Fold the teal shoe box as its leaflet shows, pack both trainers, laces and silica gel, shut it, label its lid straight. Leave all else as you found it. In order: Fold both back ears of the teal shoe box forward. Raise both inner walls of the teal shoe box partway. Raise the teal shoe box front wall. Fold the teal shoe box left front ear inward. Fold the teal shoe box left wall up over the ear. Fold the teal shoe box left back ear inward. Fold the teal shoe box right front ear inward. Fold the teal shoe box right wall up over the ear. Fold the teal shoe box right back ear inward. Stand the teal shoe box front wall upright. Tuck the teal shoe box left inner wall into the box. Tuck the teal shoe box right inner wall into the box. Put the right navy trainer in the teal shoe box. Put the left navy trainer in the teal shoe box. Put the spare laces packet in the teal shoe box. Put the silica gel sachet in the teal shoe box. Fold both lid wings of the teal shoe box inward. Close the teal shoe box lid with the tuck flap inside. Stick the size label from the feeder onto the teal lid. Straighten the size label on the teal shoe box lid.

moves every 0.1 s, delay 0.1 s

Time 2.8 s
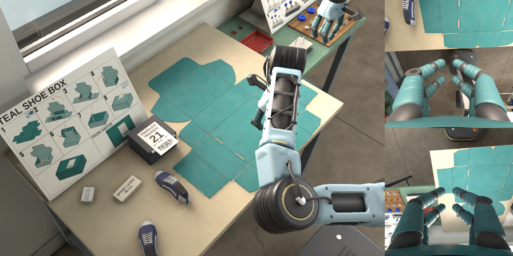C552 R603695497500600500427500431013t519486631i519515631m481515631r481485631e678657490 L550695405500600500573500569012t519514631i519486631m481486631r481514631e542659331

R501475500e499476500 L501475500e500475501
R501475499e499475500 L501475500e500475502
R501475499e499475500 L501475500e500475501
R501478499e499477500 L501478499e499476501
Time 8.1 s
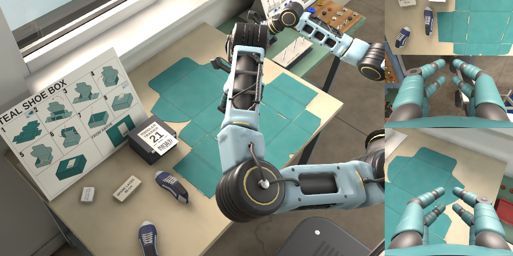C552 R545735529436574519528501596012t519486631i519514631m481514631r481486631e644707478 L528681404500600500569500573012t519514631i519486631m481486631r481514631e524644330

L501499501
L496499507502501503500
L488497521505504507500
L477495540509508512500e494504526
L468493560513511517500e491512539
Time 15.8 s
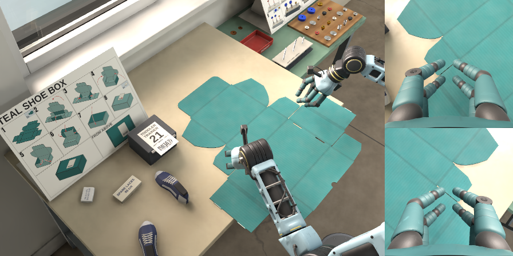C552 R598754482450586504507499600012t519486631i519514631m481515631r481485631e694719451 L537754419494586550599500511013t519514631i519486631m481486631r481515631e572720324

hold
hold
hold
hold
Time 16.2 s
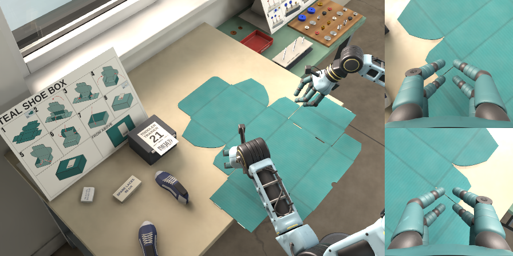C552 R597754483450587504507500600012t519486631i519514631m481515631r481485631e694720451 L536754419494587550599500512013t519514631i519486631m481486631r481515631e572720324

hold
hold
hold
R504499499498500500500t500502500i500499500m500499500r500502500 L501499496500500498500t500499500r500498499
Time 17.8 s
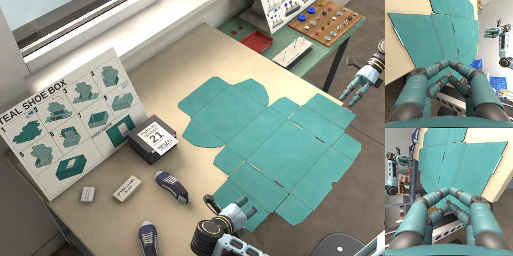C552 R640756482439552440519583553000t519495631i519507632m481507631r481495632e710717448 L539756376557551564551417521000t519505631i519493631m481493631r481506631e576718307

R541533503475504502500i500494497e487488524 L498533458502496475500e476488509
R528543505485503501500m500495497e467490529 L495543472501497485500e472491529
R514535504t500503498r500505497 L497535486t500497499i500505498m500505498r500495498
Ri500495497
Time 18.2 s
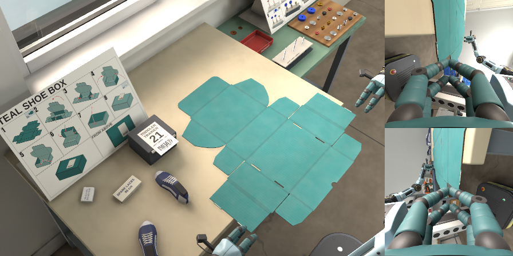C552 R655765483433528431518596521000t519495631i519507631m481507631r481495631e707714456 L539765361566528570520404519000t519505631i519493631m481493631r481506631e569714309

Ri500495498m500495498
hold
R501500499t500503499r500505498 L501500499i500504498m500504498
Lt500497499
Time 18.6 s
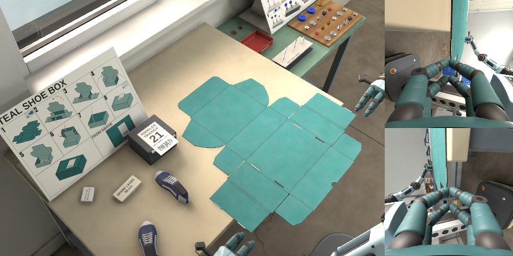C552 R656770483433527430519596520000t519495631i519507631m481507631r481495631e702713458 L539770359566527570519404520000t519506631i519493631m481493631r481506631e566713313

Rm500496498
R500500499i500496498 L501500500t500498499
R495500493t500503499 L507500505
R489501486r500504498 L513500512i500504498
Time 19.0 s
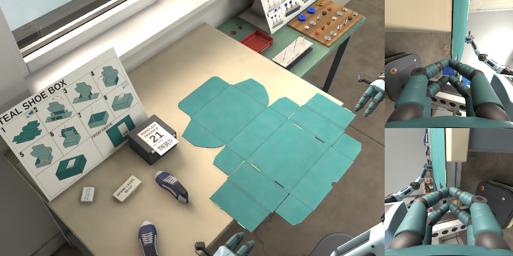C552 R656770483434528430519596520000t519495631i519507631m481507631r481495631e702713459 L539770359566528570519404520000t519506631i519493631m481493631r481506631e566713313

R487501484t500502499 L515500514
R489499487 L512500511r500496498
R494497493 L507498506
R497495497t500503498 L504495503
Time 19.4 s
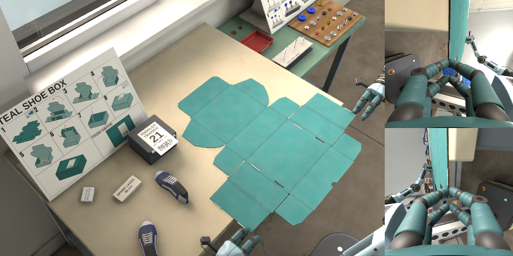C552 R652771479434528430519596520000t519495631i519508631m481507631r481495631e705715454 L542771363566528570519404520000t519506631i519493631m481493631r481506631e570716311

R499491497t500504498i500493497m500492497r500508496 L503491502t500497498i500506497m500508496r500492496
R498487497t500504499i500492497 L503487502i500507497
R497481494500499500500 L505481504500501500500t500497499
R494476492501499499500t500504499r500508497 L507476506499501501500r500492496
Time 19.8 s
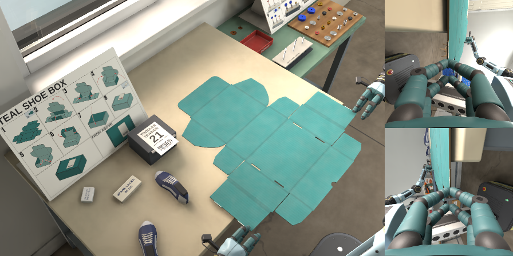C552 R651768478434528431520596520000t519497630i519507630m481507631r481495631e708716452 L543768364566528570519404521000t519504630i519494630m481493631r481505631e572716308

R491473489504499496500t500504499m500492497 L510473508496501504500t500498499r500493496
R489473487506500494500t500505498r500509496 L512473511494500506500t500497499r500492496
R487474485508500492500 L514474513492500508500
R485476484509500491500 L516476515491500509500
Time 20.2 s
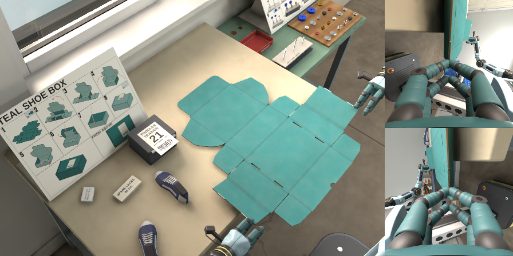C552 R649759476435535432524594525000t518497631i519506630m481507631r481495631e716716448 L545759366564534568524406525000t519505630i519495629m481493631r481505631e577716301

R483479482510499491500 L517479517490501509500
R482481481510499490500t500506498i500492497m500491496r500509496 L519481518490501510500t500495498i500506498m500508496r500491496
R481484480510500490500 L520484519489500510500
R480487479510500490500 L520486520489500510500m500508497
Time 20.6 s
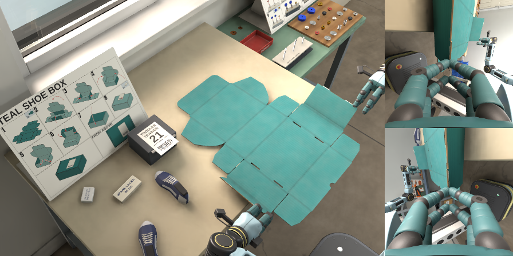C552 R645752471439548437533588535000t518496631i519506630m481507631r481495631e722714445 L550752371560548564533412535000t518505630i519495629m481493631r481505631e580714294

R480490478511500490500 L521490521489500510500
R480493478511500490500 L521493522490500510500
R479497478511500490500 L521496522490500510500
R480500478510500490500 L521499521490500510500
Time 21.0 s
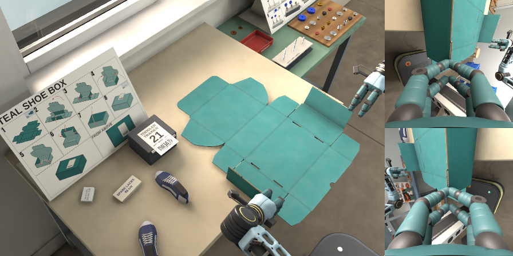C552 R637748463448565445545576548000t518497631i519505630m481507631r481495631e725712445 L557748379552565555545424548000t518503630i519496629m481493631r481505631e580712292

R485501483508500492500 L516501516492500508500
R491500490 L510501509495500505500
R504496503498500502500 L497496496502500499500
R515491514493500507500 L486490484508500493500
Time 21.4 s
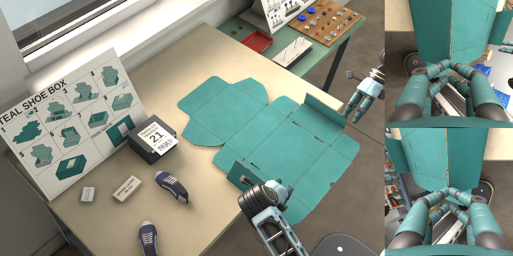C552 R632748457455576453552565555000t518497631i519505630m481507631r481495631e723712447 L563748385545576547552435555000t518503630i519496630m481493631r481505631e578712294

R521479519490500509500 L481479479510500490500
R519469518491500509500 L483469480509500491500i500507497m500509496
R512472511 L489472487506501495500t500495498i500508497r500490496
R506484505t500505497
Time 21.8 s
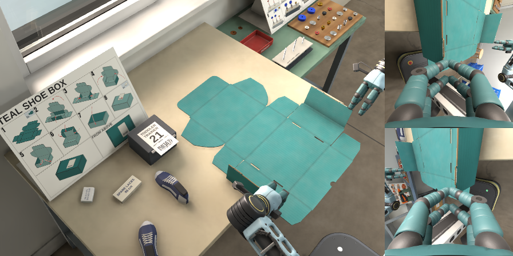C552 R637742463449567446546574548000t518497631i519506631m481507631r481495631e726711446 L558742380551567554546426549000t518504630i519494630m481493631r481505631e579711291

R502494501499499501500t500506497i500489496m500490496r500511496 Lt500494497i500510495m500511495r500489495
Rt500508496i500487495m500488495r500513495 L500499499500500499500t500493497i500512495m500512495r500488495
Rt500509495i500486494m500487494r500514493 Lt500492497i500513494m500513494r500487494
Rt500507497i500490496m500490496r500510495 Lt500493497i500511495m500511495r500489495
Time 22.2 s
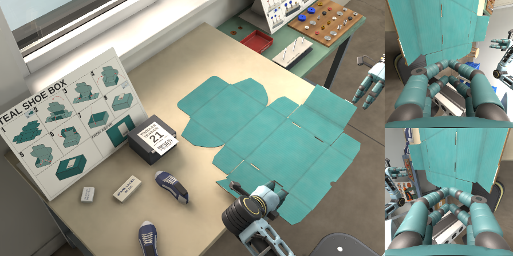C552 R638738464447565445544576547000t518496631i519507631m481507631r481495631e726710447 L556738378552565556545424546000t518505631i519494631m481493631r481505631e578710291

Rt500502498i500496498m500496498r500504498 Lt500498499i500504498m500504498r500496498
hold
Li500504498m500504498
R492503497502500498500t500500499i500499499m500499499r500501499 L510504500502499499500t500499499i500502498m500502498r500497498
R474510493505498493500t500484503i500515502m500515502r500484502 L528512503504496496500t500508500i500494500m500494500r500506500
R457516488509497488500t500467502i500535501m500534501r500464501 L546520505506492493500t500517500i500484500m500484500r500517500
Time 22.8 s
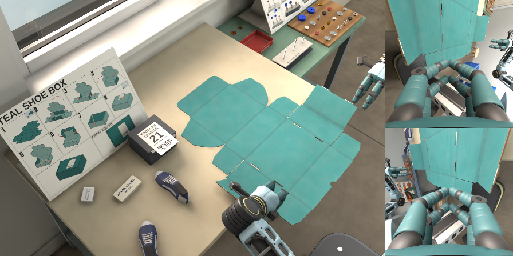C552 R637738464448565445545576547000t518494631i519507631m481508631r481495632e726710447 L557738378553564556544423546000t518506631i519493631m481493631r481506631e579710290

R447519485513497485500t500464501i500541500m500540500r500458500 L555524506508488492500t500519500i500481500m500482500r500521500
R445520484516499485500t500471497 L558524505509486492500r500516500
R445520483518500485500m500516498r500483497 L559524504509484491500i500492500
R445519483519501485500t500493498r500493498 L560523503510483491500i500497500m500497500r500503500
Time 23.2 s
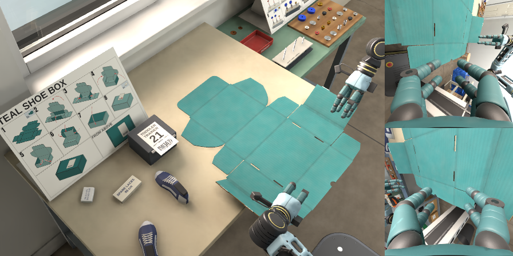C552 R621745459462579452554561558069t518458633i519543632m481543633r481458633e711712455 L574746381550554568531416544032t518524631i519476631m481477631r481523631e597714286

R445519483520502485500t500498500i500502499 L559524504510481491500
R444520483520502485500m500500499 L558526507510479493500t500499500i500501500m500501500r500499500
R444521482521501485500 L555530511509477495500
R444521482521501484500 L551533517507475498500
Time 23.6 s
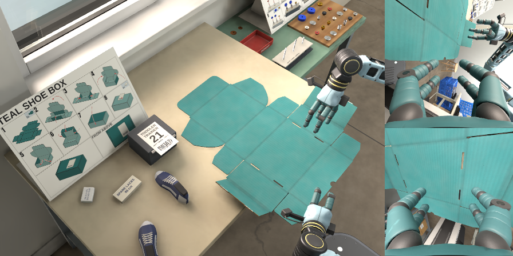C552 R602753454478593472564535568082t518451631i519549631m481549631r481451631e688715457 L595754383538540584513408538036t518526631i519474631m481474631r481526631e624711284

R444521482521501484500r500501500 L544536524504472502500
R453518484518501486500 L534532525501475504500
R472510490512501492500 L520520517499484504500
R489503495 L509508507499493502500
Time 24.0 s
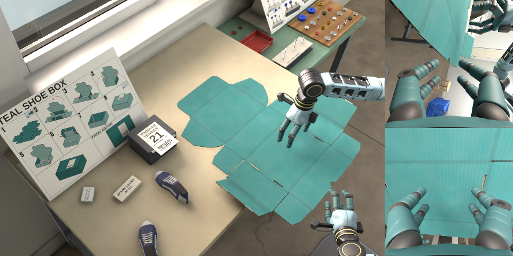C552 R583761448498600495568506573082t518451631i519549631m481548631r481451631e661712451 L610766391509533594501406533034t518525631i519475631m481475631r481525631e648705294

hold
R500499499501500501500 L501500499
hold
R501502500 L498500502
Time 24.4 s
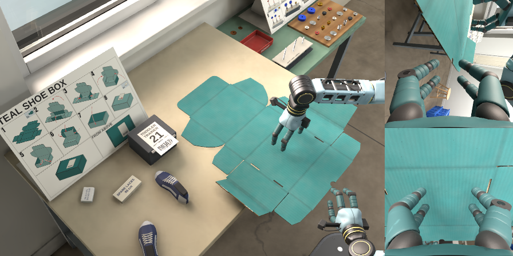C552 R580762447500600500569500573082t518451631i519549631m481548631r481451631e656710449 L612769393502534594501406534034t518525631i519475631m481475631r481525631e652704297

R501506500 L495499508
R501510500 L492499514
R501512500 L491499517
R501514500 L490500516
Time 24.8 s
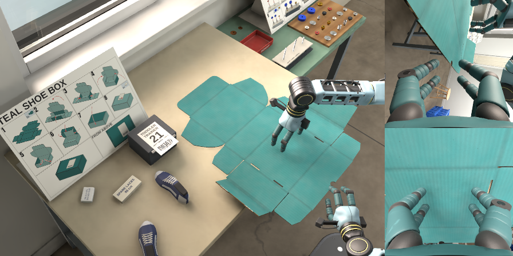C552 R580764448500600500569500573082t518451631i519549631m481548631r481451631e657711449 L610769396502534594501406534034t518525631i519475631m481475631r481525631e651706297

R501515500 L490500514
R501514499 L491495510
L494486506498500500500
Ri500499501m500500501 L495477505496500500500
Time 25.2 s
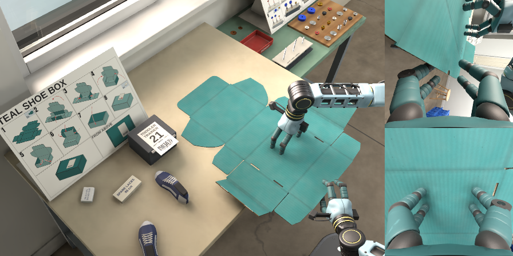C552 R580768448499600500569500573082t518451631i519550631m481549630r481452631e657711448 L607768401502534594501406534034t518525631i519475631m481475631r481525631e648710300

Rr500499500 L494471508494500500500e509494502
Ri500498501 L491468512493500501500e511496510
L486469516492500501500e509502517
Rm500499501 L482471520491502501500i500509499e497513518
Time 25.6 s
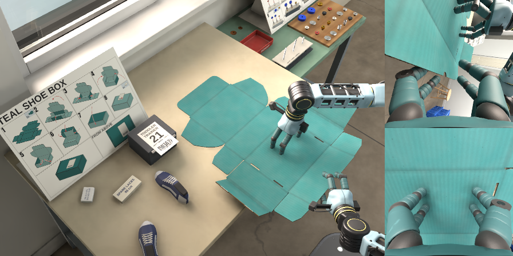C552 R580768448499600501569500573082t518452631i519550631m481549631r481452631e656711448 L605760403503540592501408540041t518525631i519468632m481475631r481525631e650708301

L479475523489506501500i500511499e481525520
Ri500497500r500499501 L477481524487510502500i500512498e464536522
Rt501499500m500499501 L476487525485513502500i500513498m500499500e452540528
L475494526484514503500i500512498e447539536
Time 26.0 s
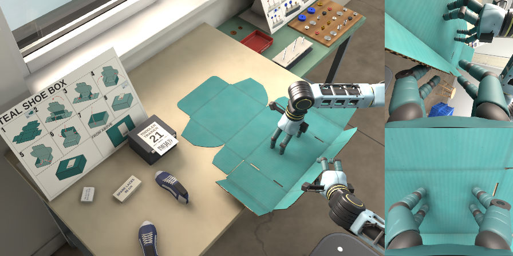C552 R580768448499600501569500573082t518452631i519550631m481549631r481452631e656711448 L599751410507552585504415552040t518525631i519469632m481475631r481525631e646715307

L475499527484515504500i500512498
L476505526484515505500
Rr500498500 L477511525485515505500i500510498
L480514520487513505500
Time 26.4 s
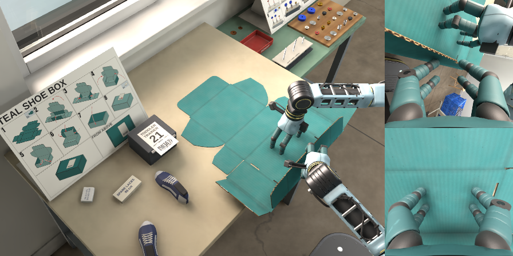C552 R580768448500600500569500573081t519451631i519549631m481549631r481452631e656711448 L591751418519568571517426566032t518525631i519477630m481474631r481525631e628727320

L486511514491510504500i500503500
Rt499500500i500498501 L495504505497504502500i500499501
Rr500498501 L505495495504497499500i500496502
L512490488510491497500i500494502
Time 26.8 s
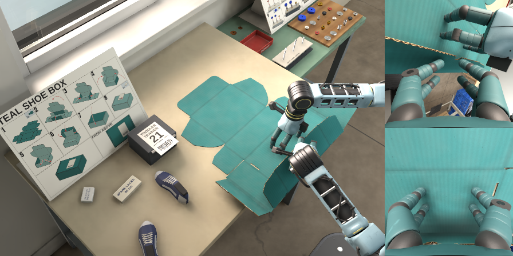C552 R580768448500600500569500573081t519451631i519548631m481549631r481452631e656711448 L586754422524577560528436571025t518525631i519484629m481474631r481525631e616730329

Rt500501500 L516489483513488496500i500492503
L518491480514488496500i500491502
L519495478514488496500i500491502
Ri500499500m500499501 L520498474514488496500i500492501
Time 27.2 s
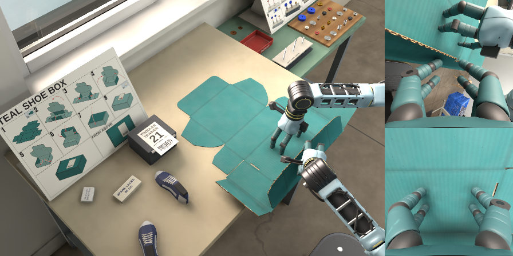C552 R580768448500600500569500573081t519451631i519548631m481549631r481452631e656711448 L591750418518567572517426565030t518525631i519479631m481474631r481525631e628727320

L521503469514487497500i500494501
Rr500497500 L518505470512489498500
L511504480507493499500i500501500
hold
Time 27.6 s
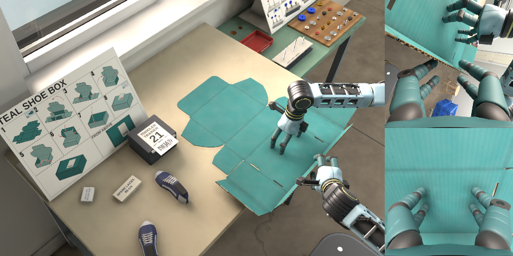C552 R580768448500600500569500573081t519451631i519548631m481549631r481452631e656711448 L598750408509554584506416554037t518525631i519472632m481474631r481525631e643715305

Li500503499
hold
hold
hold
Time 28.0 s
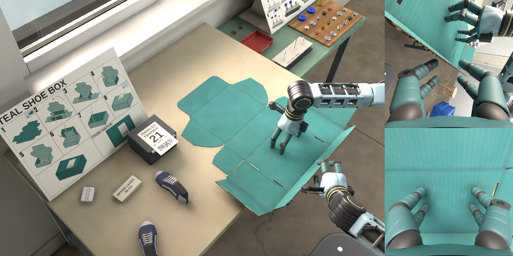C552 R580768448500600500569500573081t519451631i519548631m481549631r481452631e656711448 L599751406507552585504414552034t518525631i519475631m481474631r481525631e645713302

hold
L499501501
L498501501
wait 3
R502502499t500495500i500504500m500503500r500492499 L503504480501511501500t500490500i500511500m500510500r500489500
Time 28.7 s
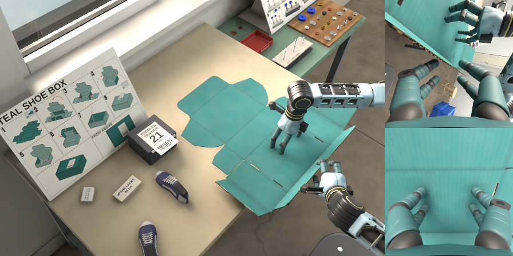C552 R580768448500600500569500573081t519451631i519548631m481549631r481452631e656711448 L599751406507552585504414552034t518525631i519475631m481474631r481525631e645713302

R502495499t500494500i500505500m500504500r500491499 L504508460501522502500t500496500i500506499m500506499r500493499
R502487498t500496500i500506500m500505500r500491499 L495513447497527503500t500486496i500522493m500522493r500478492
R504480495i500503500r500499500 L482517447491524504500t500496500i500505500m500504500r500495500
R513481490i500501500r500503501 L471521452486520507500m500502501
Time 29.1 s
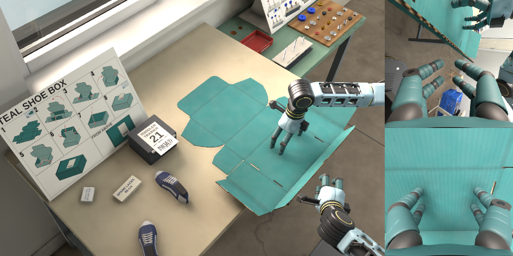C552 R580765447500600500569500573090t519447631i519553631m481552631r481443631e657711448 L599754393525554581518416551011t518515629i519488628m481487628r481511628e635713291

R521487484t500501500e517507505 L464524457483516509500t500498500i500504500m500504500r500497500
R526498480r500503500 L460527462482515509500t500485494i500522489m500522490r500478489
R526506480 L459526467482513507500t500496499i500505498m500505499r500494498
R518507486 L470518478487509504500t500504502i500492503m500493503r500508503
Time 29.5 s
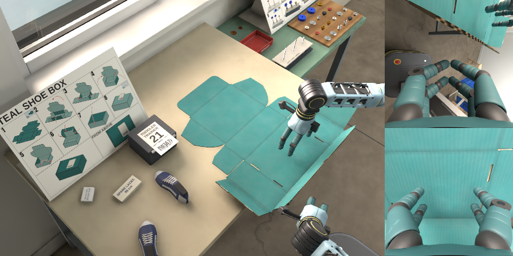C552 R587761442499600501569500572090t519447631i519553631m481553631r481447631e662714450 L587763377534571562537429560000t518508628i519496627m481494627r481505627e618713285

L485509489t500506503
hold
R502500499
hold
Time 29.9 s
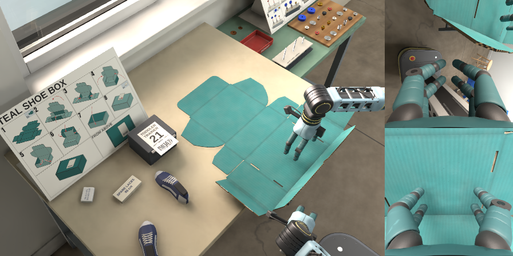C552 R590763439500600500569500573090t519447631i519553631m481553631r481448631e666716449 L581767373536576554542435564011t518514631i519487631m481486631r481513631e610714285

hold
R501500500
L502500500
R501501501
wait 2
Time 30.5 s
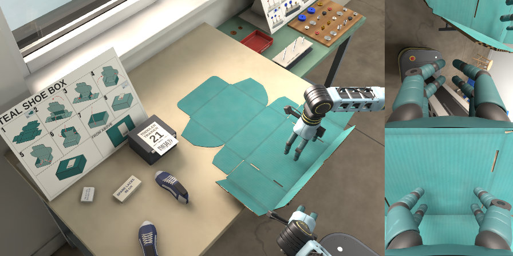C552 R590763440500600500569500573090t519447631i519553631m481553631r481448631e666716449 L581767373535576554542435564012t518514631i519486631m481486631r481514631e610714285

hold
R501507500 L501502508
R501514500 L500503514
R501518500 L496502515
R501517500 L491499510
